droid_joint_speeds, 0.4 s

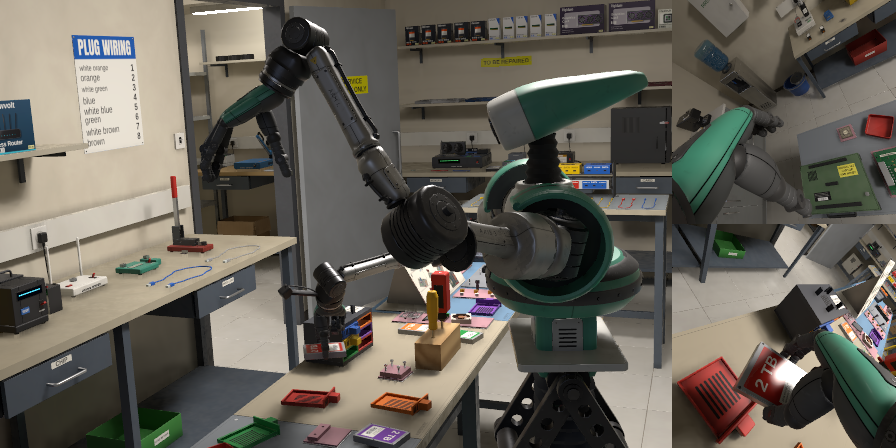R joints 54 45 -67 94 32 -106 118, 491 -303 121, 1 -1 -100, 22 -98 1, 64, tips 15 8 125, 24 86 126, 6 86 125, -10 43 56, -22 41 51. L joints 105 48 -45 78 69 -113 19, 482 331 624, 0 0 -100, -100 1 0, 96, tips 15 12 123, 21 -106 124, 4 -106 125, -13 -107 122, -28 -104 102. Torso joints 405. Base. Camera 164 1579 763, 15 -97 -18, -99 -14 -6

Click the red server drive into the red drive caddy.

[-0.02, -0.50, 0.10, -0.54, 0.00, -0.32, 0.55, 0.49, 0.000, 0.000, 0.000, 0.000, 0.000, 0.000, 0.000, 0.000, 0.000, 0.000, 0.000, 0.000, 0.000, 0.000, 0.000, 0.00, 0.00, 0.00, 0.00, 0.00, 0.00, 0.00, 0.00, 0.000, 0.000, 0.000, 0.000, 0.000, 0.000, 0.000, 0.000, 0.000, 0.000, 0.000, 0.000, 0.000, 0.000, 0.000, 0.000, 0.000, 0.000, 0.000]
